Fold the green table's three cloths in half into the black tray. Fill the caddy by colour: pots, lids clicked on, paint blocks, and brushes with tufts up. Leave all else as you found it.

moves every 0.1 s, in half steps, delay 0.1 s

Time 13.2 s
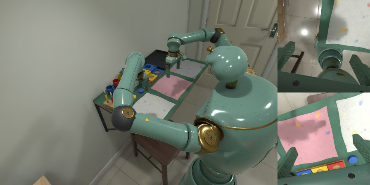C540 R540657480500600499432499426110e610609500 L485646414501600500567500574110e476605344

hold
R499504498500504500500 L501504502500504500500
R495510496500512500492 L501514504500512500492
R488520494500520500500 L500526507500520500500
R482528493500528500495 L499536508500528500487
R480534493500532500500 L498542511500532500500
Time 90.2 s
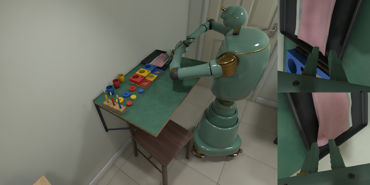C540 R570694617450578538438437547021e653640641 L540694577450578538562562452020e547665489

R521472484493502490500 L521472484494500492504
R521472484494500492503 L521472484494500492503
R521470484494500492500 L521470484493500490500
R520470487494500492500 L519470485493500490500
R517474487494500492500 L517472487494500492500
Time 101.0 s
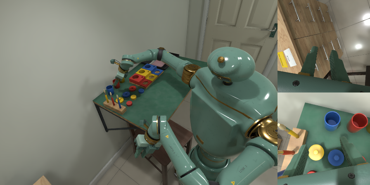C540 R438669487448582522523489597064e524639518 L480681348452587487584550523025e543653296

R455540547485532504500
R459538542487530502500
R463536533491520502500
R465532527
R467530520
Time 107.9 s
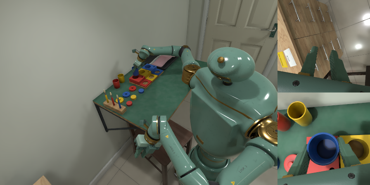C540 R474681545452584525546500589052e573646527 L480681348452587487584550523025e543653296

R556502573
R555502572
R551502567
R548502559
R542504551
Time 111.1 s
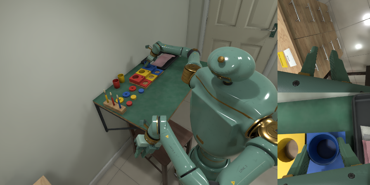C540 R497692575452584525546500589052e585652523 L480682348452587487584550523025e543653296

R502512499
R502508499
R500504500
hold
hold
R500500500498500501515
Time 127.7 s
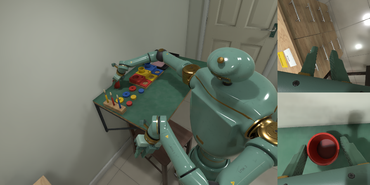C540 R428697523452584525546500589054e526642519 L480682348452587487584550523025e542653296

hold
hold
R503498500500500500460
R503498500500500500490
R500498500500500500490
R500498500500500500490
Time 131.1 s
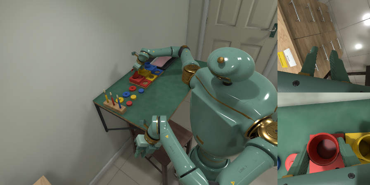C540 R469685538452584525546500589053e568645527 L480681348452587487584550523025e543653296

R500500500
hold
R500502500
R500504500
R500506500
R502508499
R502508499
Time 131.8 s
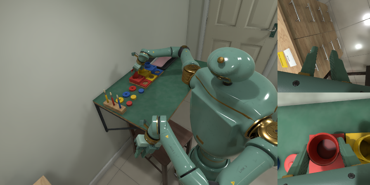C540 R469686538452584525546500589053e567645527 L480681348452587487584550523025e543653296

R502508499
hold
R500502500
hold
hold
R502502499
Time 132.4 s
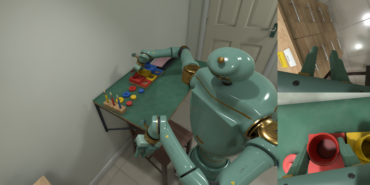C540 R469688537452584525546500589053e567645527 L480682348452587487584550523025e543653296

R502508499
R501514502
R501516502
R500516500
R502516499
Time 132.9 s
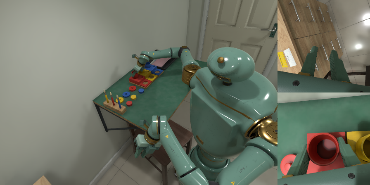C540 R469692538452584525546500589053e568646527 L480682348452587487584550523025e543653296

R502512499
R500508500
hold
hold
hold
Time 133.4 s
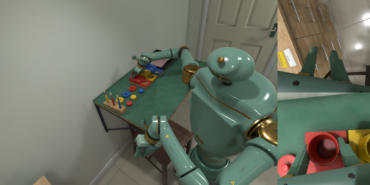C540 R469694538452584525546500589053e567646527 L480682348452587487584550523025e543653296

R502500499500500500514
R502500499500500500507
hold
hold
R501498502500500500505
hold
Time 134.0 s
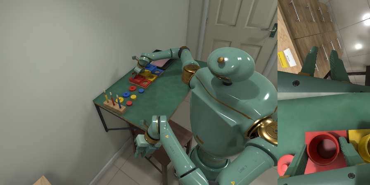C540 R469694537452584525546500589062e568646527 L480682348452587487584550523025e543653296

hold
hold
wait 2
R502488499e500504500
R502474499e500500500
R502462499e503494500
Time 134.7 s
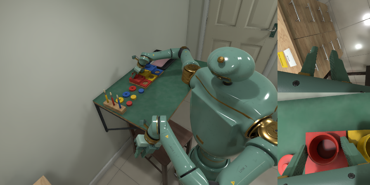C540 R469691538452584525546500589065e568646527 L480681348452587487584550523025e543653296

R502456499
R500462500500502500500
R500472500497508500497
R500484497493518498507
R498490491490526497507
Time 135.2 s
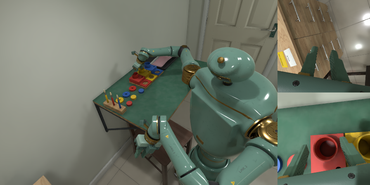C540 R469683537454585526552502586062e566644527 L480681348452587487584550523025e542653296

R495494484488532497500
R493494478488534497500
R489496473488532497500
R489496468488532497496
R489496466486532495500
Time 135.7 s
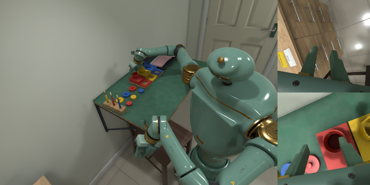C540 R467682532463589528573509568056e559642528 L480682348452587487584550523025e542653296

R488496464486532495500e454500495
R487498463488532497500e455502494
R485498461489532496495e454500492
R487498463489532496500
R487498463488532497500
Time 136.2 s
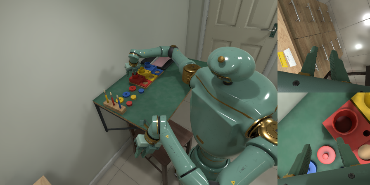C540 R462681521476593527591513539051e544641526 L480681348452587487584550523025e543653296

R489500466486532495500
R490502467486532495496
R490504467488532497500
R489504466488532497497
R489508466488532497500
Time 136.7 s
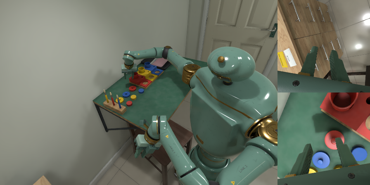C540 R459682512487597521599512507044e534640523 L480682348452587487584550523025e543653296

R488510464488530497500
R489512466488530497500
R491514464486532495495
R489516466486532495500
R487518467488532497500
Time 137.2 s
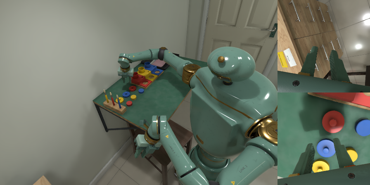C540 R456686502495599512597508476039e526640519 L480681348452587487584550523025e543653296

R490520470488532497500
R491520472488532497495
R491520474488530497500
R490522477489528498500
R492524483492518499500
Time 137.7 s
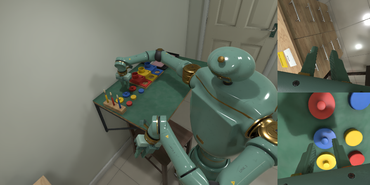C540 R453692495500600501586501448034e522640516 L480682348452587487584550523025e543653296

R493526488
R496524491
R498518494
R500510497
hold
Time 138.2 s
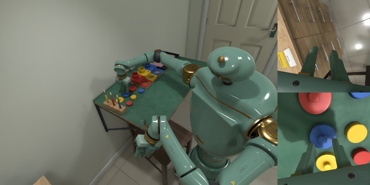C540 R451698492500600500584500446034e520641515 L480682348452587487584550523025e543653296

hold
R501498502
hold
R501504502
R500510500500500500503
R501516502
R501522502500500500497
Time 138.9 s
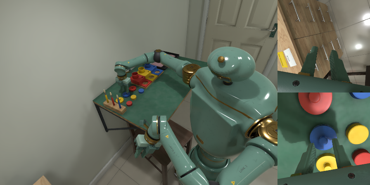C540 R451700493500600500584500446037e520642515 L480682348452587487584550523025e543653296

R501522502
R501518502
R503514500
R500510500
R500504500
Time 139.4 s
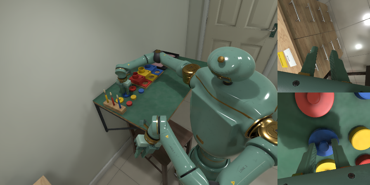C540 R451705493500600500584500446031e520642515 L480682348452587487584550523025e543653296

hold
R502500499500500500489
hold
hold
hold
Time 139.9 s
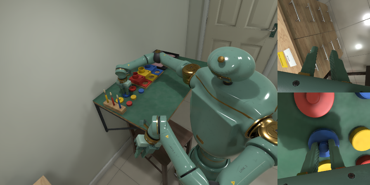C540 R451705493500600500584500446020e520642515 L480682348452587487584550523025e543653296

R501500502500500500480
hold
hold
hold
R501492502
R501482502
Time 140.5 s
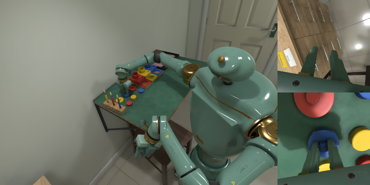C540 R452705493500600500584500446017e520642515 L480682348452587487584550523025e543653296

R501470502
R504462505
R508458511
R513458517
R519458528
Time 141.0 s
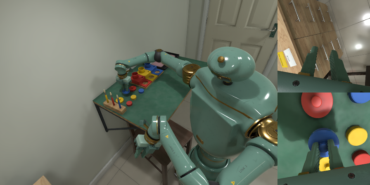C540 R453696495500600500584500446017e521641516 L480682348452587487584550523025e543653296

R526456541
R532456551
R535462556
R535470559
R536478563e539502518
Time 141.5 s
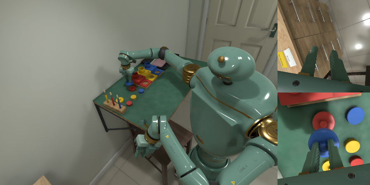C540 R461685509500600500584500446017e532639522 L480682348452587487584550523025e543653296

R538484567e541506517
R539488571e541506514
R543488576
R543490580
R545492582
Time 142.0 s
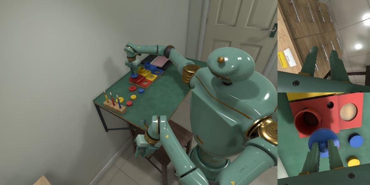C540 R472681529500600500584500446017e543640525 L480681348452587487584550523025e543653296

R545494582
R545496582
R545498579
R546500580501500502500e526498505
R546502580e522502503
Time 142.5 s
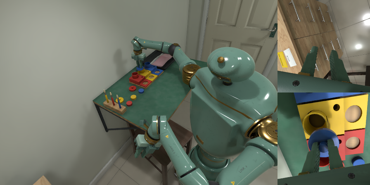C540 R484680549500600500584500446017e550638527 L480682348452587487584550523025e543653296

R545504576e512498503
R542504571e508496501
R536504561
R530506550
R523508540
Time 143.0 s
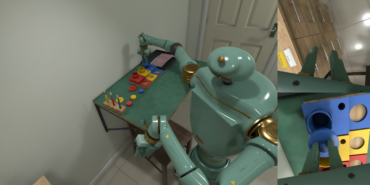C540 R496682569500600500584500446017e554638527 L480681348452587487584550523025e543653296

R515510529
R509510518
R507506510
R505502506
hold
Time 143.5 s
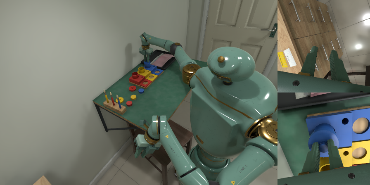C540 R499684574500600500584500446017e553638527 L480682348452587487584550523025e543653296

hold
hold
R502500496
hold
R503502498
R502504499
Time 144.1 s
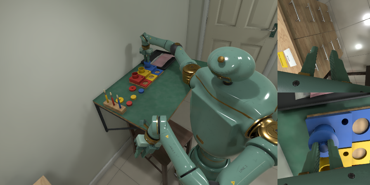C540 R499684573500600500584500446017e554638527 L480681348452587487584550523025e543653296

R500504500
R500504500
R502506499
R502506499
R500504500
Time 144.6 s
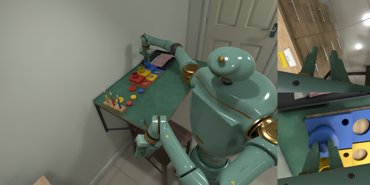C540 R499686573500600500584500446017e554639527 L480682348452587487584550523025e543653296

hold
hold
hold
R502502499
R502504499
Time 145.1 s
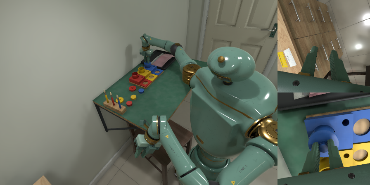C540 R499686573500600500584500446017e554639527 L480681348452587487584550523025e543653296

R500506500
R500506500
R502510499
R500512500
R500514500
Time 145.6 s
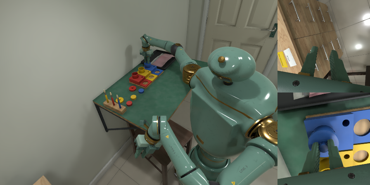C540 R499687573500600501584501446017e554639527 L480681348452587487584550523025e543653296

R500514500
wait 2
R500508500
R500502500
R500496500
R500490500
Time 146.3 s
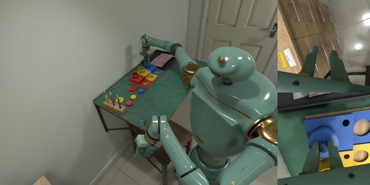C540 R499687573500600500584500446017e554639527 L480682348452587487584550523025e543653296

R502484499
R502482499
R502486499
R500490500
R501494502
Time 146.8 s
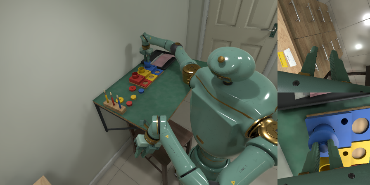C540 R499683573500600500584500446017e554637527 L480681348452587487584550523025e543653296

hold
R502498499
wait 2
R500504500
R500508500
R500512500
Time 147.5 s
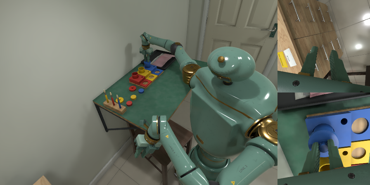C540 R499684573500600500584500446017e554638527 L480681348452587487584550523025e543653296

R502514499e503514500
R502512499
R500508500
R500504500
R500502500
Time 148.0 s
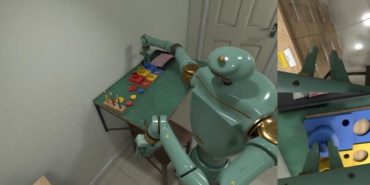C540 R499687573500600500584500446017e554640527 L480681348452587487584550523025e543653296

hold
hold
R502500499500500500515
hold
hold
hold
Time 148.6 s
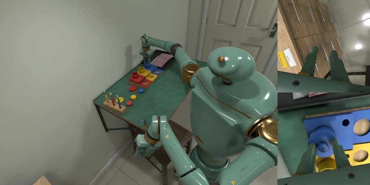C540 R499687573500600500584500446032e554640527 L480682348452587487584550523025e543653296

hold
R501488502
R500478500
R500472497
R498472494
R491480479
